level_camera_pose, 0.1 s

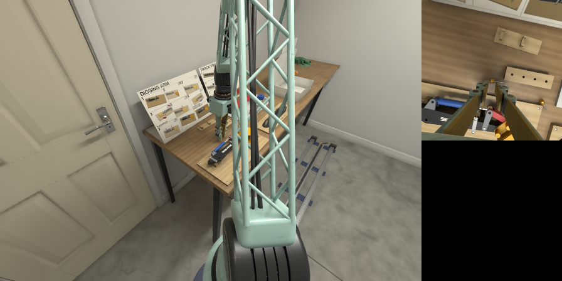R 58 624 742, 0 100 0, 61 0 80, 22. Base. Head -49 42. Camera 659, 0 67 74, 100 0 0
R514656435500600500561500580022 B500500500 E500500

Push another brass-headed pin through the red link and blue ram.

R514655435500600500560500580022
